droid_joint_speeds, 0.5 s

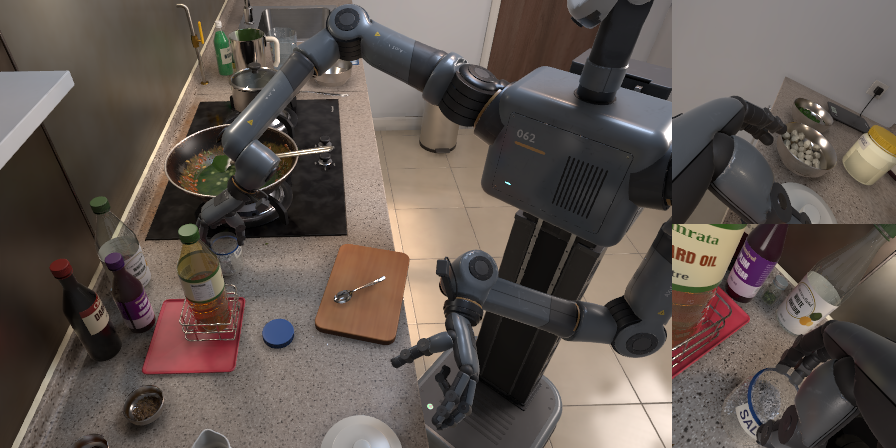R joints 97 101 -126 91 -107 33 -121, 523 -536 80, 0 -1 -100, 81 -58 0, 52, tips 17 11 124, 27 81 125, 6 79 125, -14 43 56. L joints 10 6 -50 106 -54 -86 142, 547 25 140, 84 -27 -47, -31 -95 0, 96, tips 17 11 122, 29 -104 124, 6 -105 125, -13 -40 66. Torso joints 736. Camera 921 205 835, -54 -52 -66, -69 73 -1

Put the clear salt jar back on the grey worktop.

[-0.01, -0.01, 0.00, -0.01, 0.00, -0.01, 0.00, 0.61, 0.000, 0.000, 0.000, 0.000, 0.000, 0.000, 0.000, 0.000, 0.000, 0.000, 0.000, 0.000, 0.00, 0.00, 0.00, 0.00, 0.00, 0.00, 0.00, 0.00, 0.000, 0.000, 0.000, 0.000, 0.000, 0.000, 0.000, 0.000, 0.000, 0.000, 0.000, 0.000, 0.000]
